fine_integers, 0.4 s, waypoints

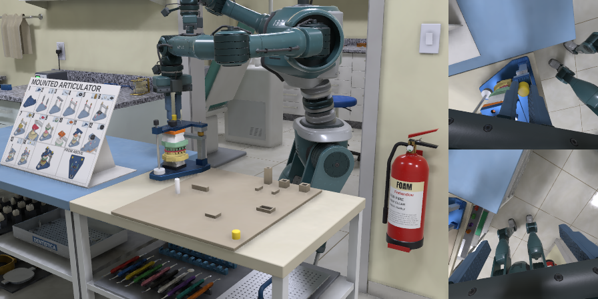R 396 -124 1191, 0 0 -100, 0 -100 0, 110. L 458 153 1020, 1 0 -100, -93 -36 -1, 17. Base. Camera 417 1707 1332, -7 -96 -26, -100 8 -2
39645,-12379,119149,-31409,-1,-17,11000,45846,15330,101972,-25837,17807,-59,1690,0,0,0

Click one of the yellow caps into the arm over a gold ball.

39773,-12371,119119,-31412,2,8,11000,45845,15340,102383,-25840,17828,25,37,1,-5,-1
